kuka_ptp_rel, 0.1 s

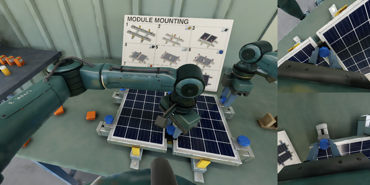R joints 73 45 -68 81 77 -100 -57, 531 -290 123, -2 -1 -100, -100 -1 2, 36. L joints 81 5 -85 99 82 -95 44, 357 -65 122, 0 0 -100, 77 64 1, 32. Torso joints 396. Base. Head 8 43. Camera 112 12 509, 72 11 -68, 15 -99 0

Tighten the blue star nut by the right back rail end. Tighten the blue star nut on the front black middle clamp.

R: PTP_REL {A1 0.10, A2 -0.08, A3 -0.03, A4 -0.06, A5 -0.06, A6 -0.08, A7 -0.12}
R: GRIP(0.7)
L: PTP_REL {A1 0.03, A2 0.02, A3 -0.01, A4 0.08, A5 0.03, A6 -0.05, A7 0.29}
L: GRIP(0.0)
